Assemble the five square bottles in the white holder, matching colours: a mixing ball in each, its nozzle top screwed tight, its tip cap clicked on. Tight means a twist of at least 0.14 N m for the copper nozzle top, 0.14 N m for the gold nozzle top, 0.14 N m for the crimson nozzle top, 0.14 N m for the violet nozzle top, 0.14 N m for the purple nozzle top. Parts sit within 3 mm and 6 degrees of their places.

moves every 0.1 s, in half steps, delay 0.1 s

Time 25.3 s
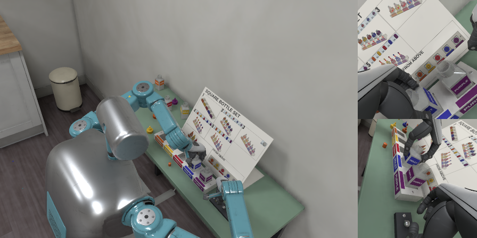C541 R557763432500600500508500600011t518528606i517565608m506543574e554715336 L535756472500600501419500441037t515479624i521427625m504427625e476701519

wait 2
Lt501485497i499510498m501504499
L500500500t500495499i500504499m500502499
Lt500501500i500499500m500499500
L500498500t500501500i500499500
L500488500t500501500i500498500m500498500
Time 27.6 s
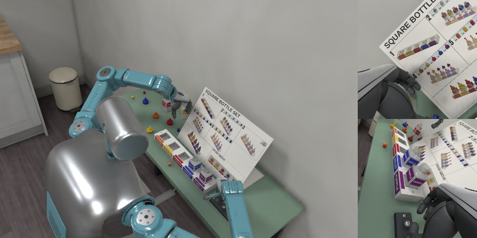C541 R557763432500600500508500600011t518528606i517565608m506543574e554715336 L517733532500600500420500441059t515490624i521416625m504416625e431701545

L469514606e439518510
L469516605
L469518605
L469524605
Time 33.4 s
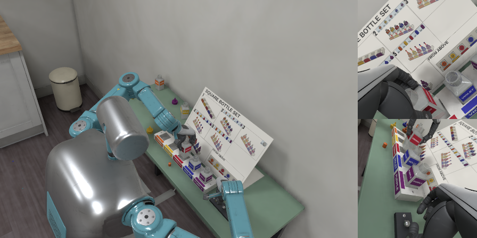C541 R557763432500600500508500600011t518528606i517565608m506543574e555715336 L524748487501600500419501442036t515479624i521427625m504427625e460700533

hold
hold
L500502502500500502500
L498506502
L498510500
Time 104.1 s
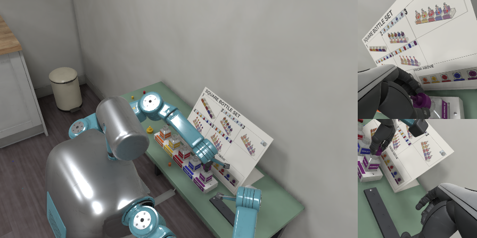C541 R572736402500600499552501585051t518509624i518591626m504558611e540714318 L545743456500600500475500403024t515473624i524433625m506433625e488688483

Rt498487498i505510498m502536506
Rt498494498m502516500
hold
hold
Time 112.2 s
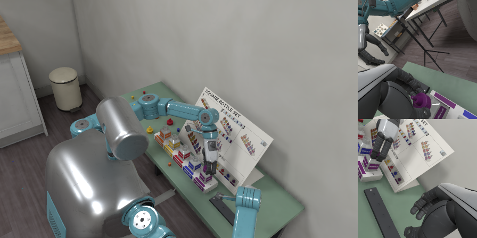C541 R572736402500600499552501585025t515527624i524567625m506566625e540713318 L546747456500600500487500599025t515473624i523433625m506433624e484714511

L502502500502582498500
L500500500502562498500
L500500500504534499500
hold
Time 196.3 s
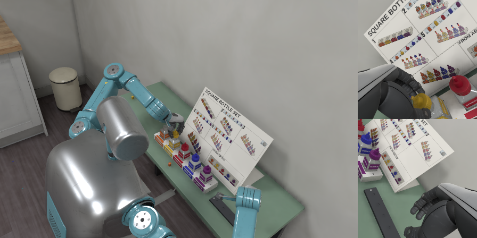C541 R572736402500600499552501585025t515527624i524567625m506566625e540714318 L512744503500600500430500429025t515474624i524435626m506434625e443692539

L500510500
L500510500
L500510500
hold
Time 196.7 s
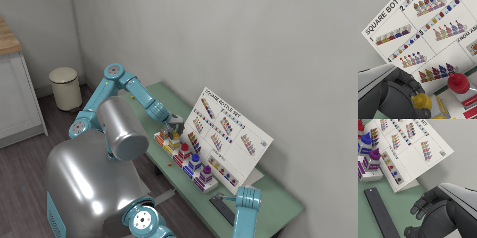C541 R572735402500600499552501585025t515527624i524567625m506566625e540714318 L512747503500600500430500429025t515474624i524435626m506434625e444693539

hold
hold
L500500500500522502500
L500500500500548502500
L500502500500576500500
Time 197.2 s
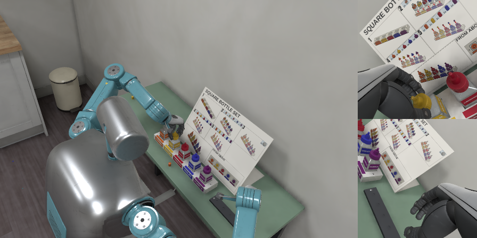C541 R573736402500600499552501585025t515527624i524567625m506566625e540714318 L512747503500600500426500433025t516474624i524434626m506434625e442694539

L500502500498596500500e424538529
L500502500498602500500
L500502500500600498500
L500502500500598498500
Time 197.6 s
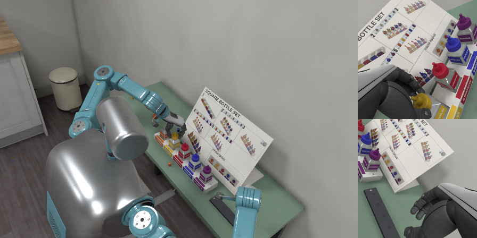C541 R572735402500600500552501585025t515527624i524567625m506566625e540713317 L512747503499600500400499491025t516474624i524435626m506434625e429701545

L500502500498596500500
L500502500498598500500t501478493i498512496
L500500500500602500500
L500500498500606500500
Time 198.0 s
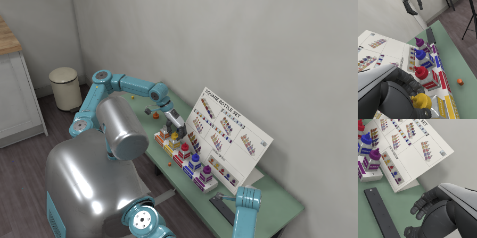C541 R572736402500600499552501585025t515527624i524567625m506566625e540713317 L512747503500600500419500558025t516474624i524435626m506434625e428708546

L500502498500610500500
L500502498500612500500t501477492i498513496
L500500498500612500500e596502466
L500500500502612500500t501476492m500510496
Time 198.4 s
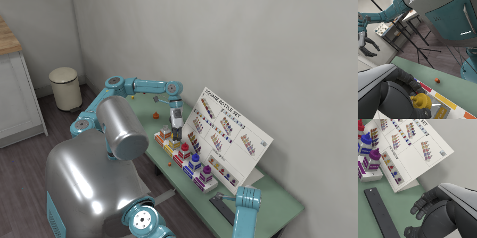C541 R572735402500600499552501585025t515527624i524567625m506566625e540713318 L512747503501600500485500599025t516474624i524435625m506434625e444713543

L500500500502612500500t501475492i498514496m500511496e591484450
L500500498502606502500e573466449
L500500498502590502500e555448452
L500500500504564501500t501476493e533458466
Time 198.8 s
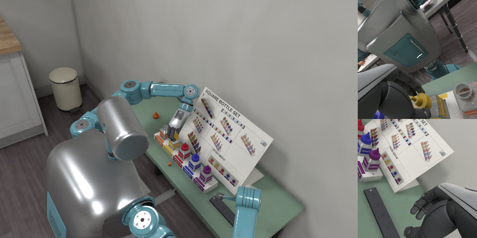C541 R572735402500600499552501585025t515527624i524567625m506566625e540714318 L512747503501600498560501580025t516474624i524435626m506434625e462710534

L498500502504532499500t501477493i498513496
L498500502502510500500
Lt501478493i498512496m500510496
L500500500t501478494
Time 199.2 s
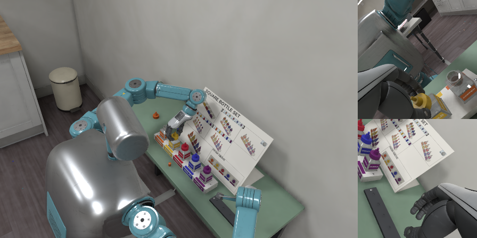C541 R572736402500600499552501585025t515527624i524567625m506566625e540714318 L512747503501600499581500559025t516474624i524435626m506434625e466705529

Lt500487497i499507498m500506498e502492498
Lt500498500i500501500m500501500
L500500500500496500500t500501500i500499500m500499500e498486498
L500500500500490500500i500498500m500498500e494484501
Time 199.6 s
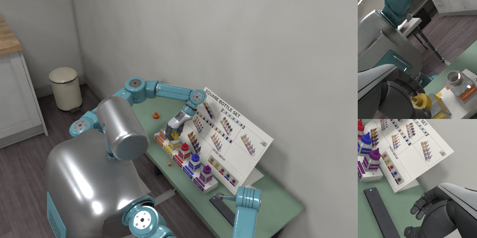C541 R572735402500600499552501585025t515527624i524567625m506566625e540714318 L512747503500600499581500559026t515476624i524435626m507434625e466704529

L500500500502470500500t500501500i500498500m500498500e484490511
L500502500502436500500t500502500i500497500m500498500
L500500502500406500500t500507500i499491500m500492500
L498500502498394500500t500507500m500492500
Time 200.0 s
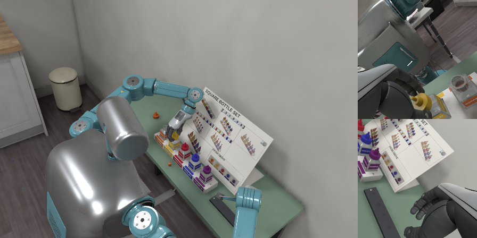C541 R573736402500600499552501585025t515527624i524567625m506566625e540713318 L512748503500600501564499577031t515478624i524432626m507432626e462702532

L500498500498392500500t500504500e408496546
L500498500500392498500t500501500
L500498500500392498500t500499500e407480527
L500498500498392498500
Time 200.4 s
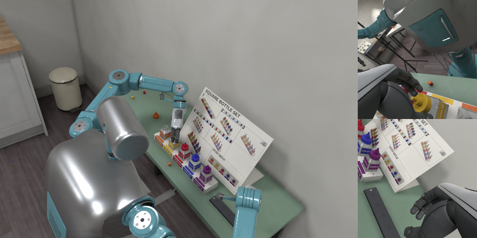C541 R572736402500600499552501585025t515527624i524567625m506566625e540714318 L512748503500600501491499600045t515484624i523424626m507424626e444701541

L500498500498396498500
L500502500498402498500e435460499
L500500500500408498500
L498498500500414500500
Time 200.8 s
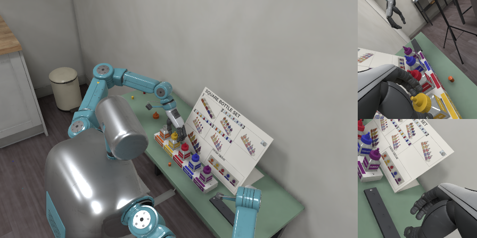C541 R572736402500600499552501585025t515527624i524567625m506566625e540713317 L512748503500600501425499566044t515483624i523423626m507424626e428695543

L500496498500420500500
L500500498500420500500e503462483
L500502500500416500500e517490495
L502500502500410498500e539496493
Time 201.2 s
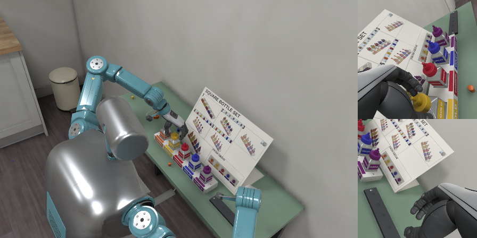C541 R572735402500600499552501585025t515527624i524567625m506566625e540713318 L511747503499600501401499511044t515483624i523423626m507424626e425684539

L502498502500404498500
L502498500500398500500
L502498500500392500500e590450443
L502500500500392500500
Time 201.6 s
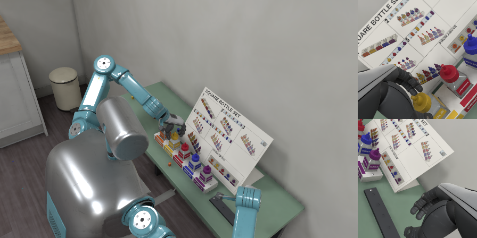C541 R572735402500600499552501585025t515527624i524567625m506566625e540713318 L512747503500600500417499444044t515483624i523423626m507424626e436680535

L500500500502392500500e589470435
L500500500500392502500e582478434
L500500500500392502500e574484433
L500500498500392502500
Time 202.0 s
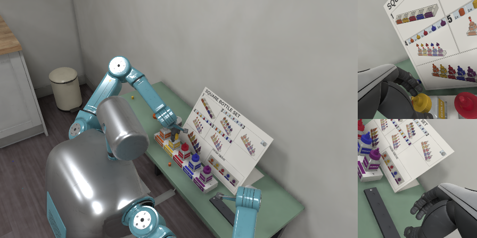C541 R572735402500600499552501585025t515527624i524567625m506566625e540713318 L512747504500600500481500402044t515483624i523423626m507424626e454673522

L500500498500392502500
L500500500500394500500e547518468
L500500500500412500500
L500500498500434500500
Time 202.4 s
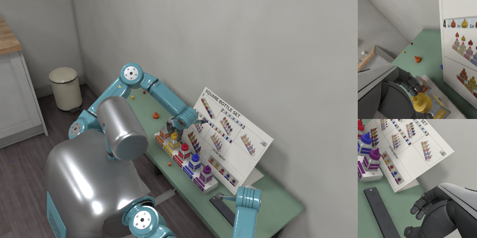C541 R572736402500600499552501585025t515527624i524567625m506566625e540713318 L512747503500600499558500418044t515483624i523423626m507424626e466675513

L500500500500462500500
hold
hold
Lt500498500i500503500m500502500
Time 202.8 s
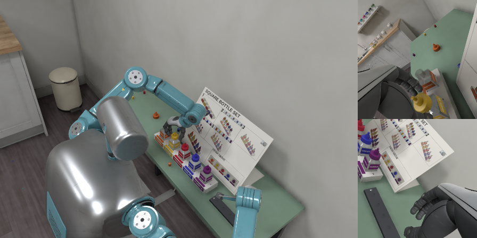C541 R572735402500600499552501585025t515527624i524567625m506566625e540714318 L512747503500600499580500441044t515483624i523423626m507424626e469677511

L500500500500502500500t500493500i500508500m500508500
L500500500500504500500t500488500i500512500m500512500
L500500500500506500500t500492499i500504499m500504499
L500500500500520500500t500501500i500502500m500502500
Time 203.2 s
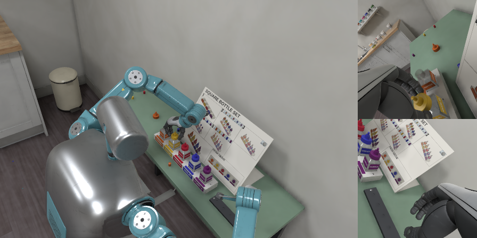C541 R572735402500600499552501585025t515527624i524567625m506566625e540714318 L512747503500600500580500439030t515476625i524431626m507431626e469677511

L500500500500538500500t501490497i499507498m500506497
L500500500500564500500t502478494i499514497m499513496e481482505
L500500500500588500500t503468488i498518494m499516493
L500500500500602500500m499514495
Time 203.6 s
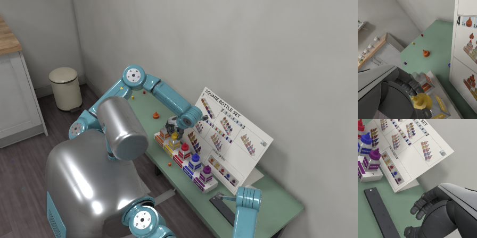C541 R572735402500600499552501585025t515527624i524567625m506566625e540713318 L512747503500600500560500420026t516475624i524433625m506434625e467675512

L500500500500604500500t502469488m500514494
L502500500500602500500e438492545
L502500498500602500500t501470489
L500500498498602500500t501472490i498516495m499513495e422510557
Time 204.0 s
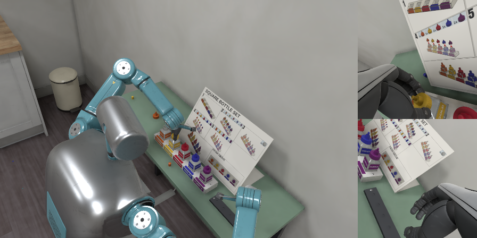C541 R572736402500600499552501585025t515527624i524567625m506566625e540714318 L512747503499600500488500401024t516474624i524434625m507434625e456672520

L500502500498604500500t501474492i498515496m499512496
L498502500500604500500t501477492i498513496m499511496e411534561
L498502500500602500500t501479493m500510496
L500502500498598500500t500480494i497511497m500509497
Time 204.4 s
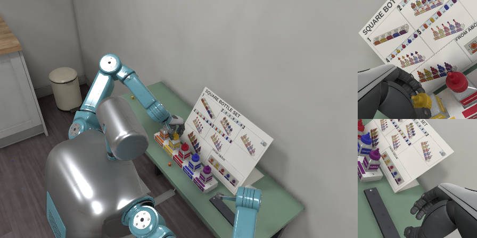C541 R572735402500600500552501585025t515527624i524567625m506566625e540713317 L512747503499600501422500437025t516474624i525434626m506434625e439677532

L500502500498596500500i497512497e437548537
L498502500498592500500t501477493i498513496m500510496
L498502500500586500500
L500502500500584498500e492560524
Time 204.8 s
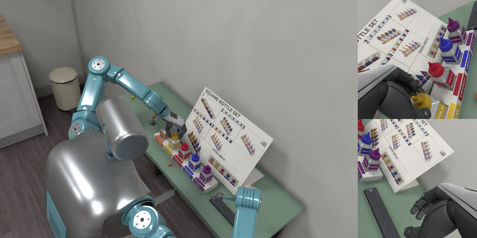C541 R572735402500600500552501585025t515527624i524567625m506566625e540713317 L512747503499600500400499503025t516474624i524433626m506434625e426687540

Re502500500 L502502500500588500500t501476492m500511496e514580524
L500502500500592500500t501475492e532582519
L498502500500596500500i497513496
L498502500500602500500
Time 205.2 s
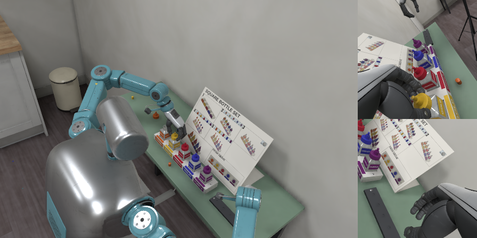C541 R572735402500600499552501585025t515527624i524567625m506566625e540713318 L512747503500600501421500562025t516474624i525434625m507434625e428701545

L500502498500606500500
L502500498500606500500e589512477
L500500500500604502500
L500500500502604502500e593498460
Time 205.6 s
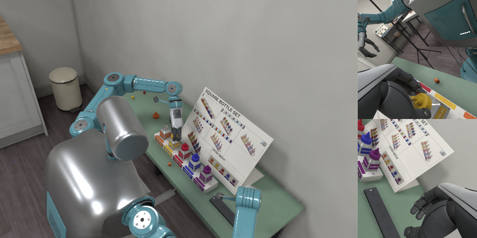C541 R572736402500600499552501585025t515527624i524567625m506566625e540714318 L512748503501600499485501599025t516474624i524434625m507434625e443708543

L500502498502606500500e589488453
L500500498502604500500
L500500500502590502500e562486455
L500500500504572501500e542472463
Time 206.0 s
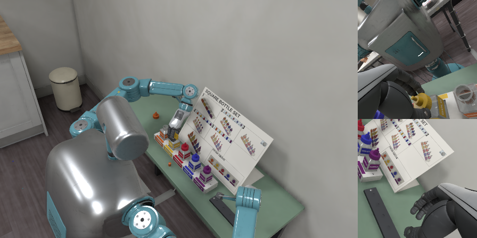C541 R572735402500600499552501585025t515527624i524567625m506566625e540713318 L512748503501600499557501582025t516474624i524434625m507434625e460707534

L500500500504542501500
hold
L498500502502502500500
hold
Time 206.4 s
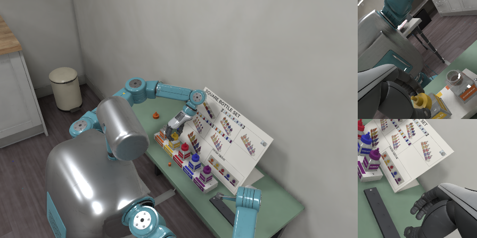C541 R572735402500600499552501585025t515527624i524567625m506566625e540713318 L512748503500600499581501559025t516474624i524434625m507434625e466704529

L500500500
Lt501481495i499510497m499508497
Lt500494499i500504499m500503499
L500500500500498500500t500501500i500499500m500499500
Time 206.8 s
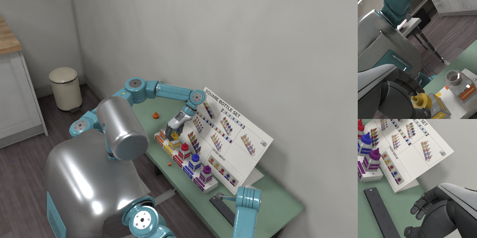C541 R572735402500600499552501585025t515527624i524567625m506566625e540714318 L512748503500600500581500558026t516475624i524434626m506434625e466704529

L500500500500492500500t500501500e498490500
L500500500500480500500t500501500i499498500m500498500e489496508
L500500500500446500500t500501500i499498500m500498500
L500502500500412500500t500505500i500494500m500493500e444498540
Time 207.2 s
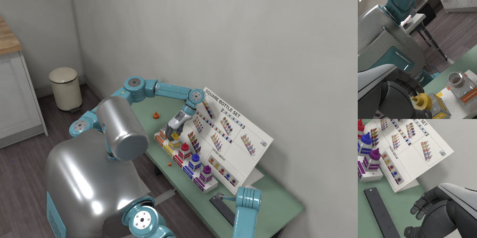C541 R572736402500600499552501585025t515527624i524567625m506566625e540713318 L512748503500600500574500568030t516477624i524431626m506432625e465703530

L498500502500396500500t500508500i500492500m500492500
L498498500500394500500t500505500i500494500
L500498500498392500500t500502500e409490539
L500498500498392498500t500499500
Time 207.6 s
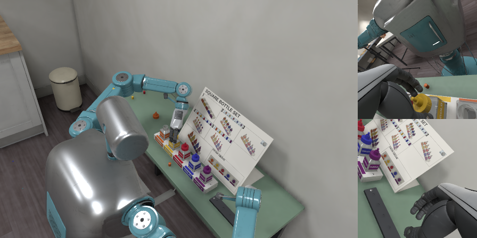C541 R572735402500600500552501585025t515527624i524567625m506566625e540713317 L512748503500600501508499600044t515483624i523424626m506424625e451703539

L500500500500392498500
Re500502500 L500500500500394498500e415472512
L500498500498400498500
L500498500498406498500e445442489
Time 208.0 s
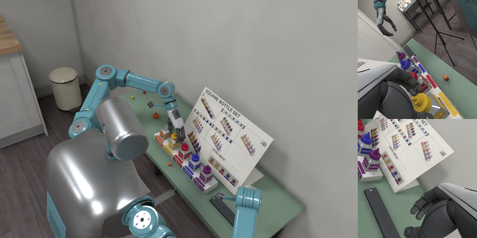C541 R572736402500600499552501585025t515527624i524567625m506566625e540713317 L512748503500600501435499576044t515482624i523423626m506424625e432698544

L500500498500412498500
L500498498500418500500
L500498498500420500500e500452478
L500500500500418500500e514480489
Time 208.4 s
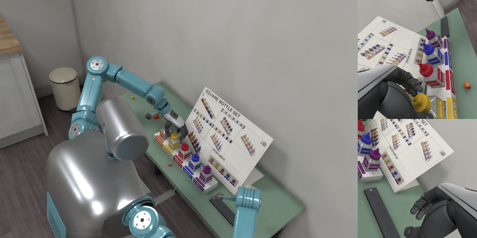C541 R572735402500600499552501585025t515527624i524567625m506566625e540714318 L512748503499600501403499523044t515482624i523423626m506424625e424686540

L500500500500416498500e530498495
L502500500500410498500
L502500500500400500500
L502498500500394500500
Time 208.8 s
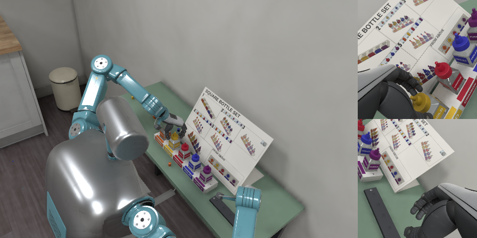C541 R572736402500600499552501585025t515527624i524567625m506566625e540714318 L512748503500600500408500460044t515482624i523423626m506424625e430682537

L502498500500392500500e591456438
L500500500502392500500
L500500500502392502500e586476433
L500502500500392502500
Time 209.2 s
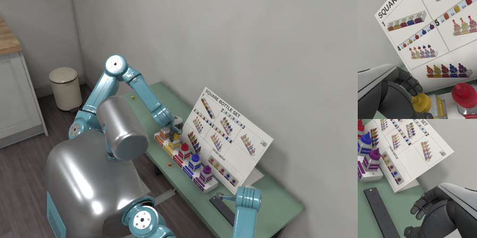C541 R572735402500600499552501585025t515527624i524567625m506566625e540713318 L512748503500600500473500404044t515482624i523423626m506424625e453673522

L500502498500392500500
L500500498500394500500e559506452
L500500498500394502500e551506453
L500500500500404500500
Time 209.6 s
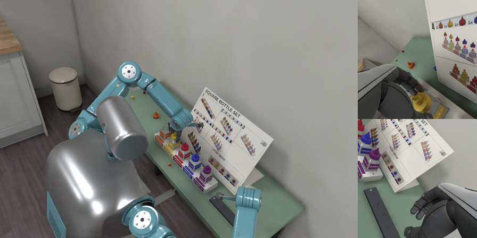C541 R572735402500600499552501585025t515527624i524567625m506566625e540713318 L512748503500600500542500409044t515482624i523423626m506424625e463673515

L500500500500424500500
L500500500500450500500
L500500500500478500500
hold
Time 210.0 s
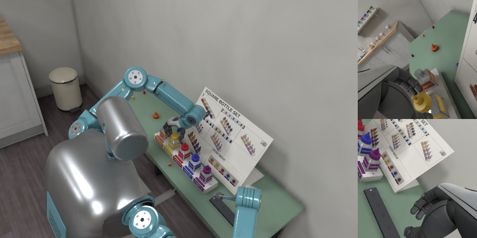C541 R572736402500600499552501585025t515527624i524567625m506566625e540713318 L512748503500600500580500440044t515482624i523423626m506424625e469676511

hold
Lt500498500i500503500m500502500
L502500500500502500500t500492500i500509500m500508500
L502500500500504500500t500488500i500513500m500512500
L500500500500506500500t500489500i500512500m500512500
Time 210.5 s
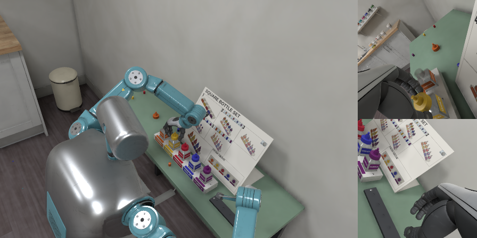C541 R572735402500600499552501585025t515527624i524567625m506566625e540713318 L512748503500600500580500439033t516478624i523429626m506429625e469677511

L500500500500520500500t500497500i500502500m500502500
L500502500500538500500t501489497i499506498m500504498
L498502500500566500500t502476492i498511496m499510495e477480506
L498502500500590500500t502468487i498517494m499515493
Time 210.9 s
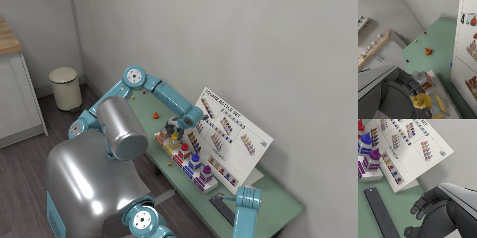C541 R572736402500600499552501585025t515527624i524567625m506566625e540713318 L512748503500600500565500424027t516475625i524433626m507433626e468676511

L500500500500602500500t502469488
L500500500500604500500t502469488i498519494m500516493e445484537
L500500500500604500500
L500500500500606500500
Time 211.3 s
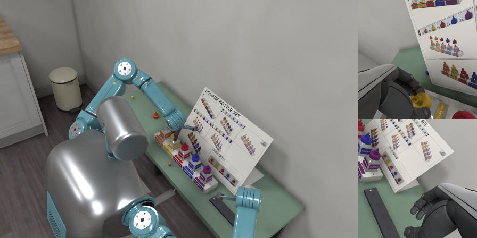C541 R572735402500600500552501585025t515527624i524567625m506566625e540714318 L512748503500600500496500400024t516473624i525434626m506434625e459672516

L500500500498606500500e419514562
L500500502498604500500
L500500500500604500500
L500502500500604500500e414546557
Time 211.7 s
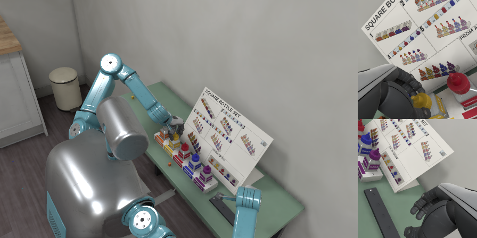C541 R572735402500600500552501585025t515527624i524567625m506566625e540713317 L512748503499600500427500432024t515473624i525435626m507434625e443674529

L500502502498600500500
L498500502498594500500
L500500502500588498500
L502500502500584498500
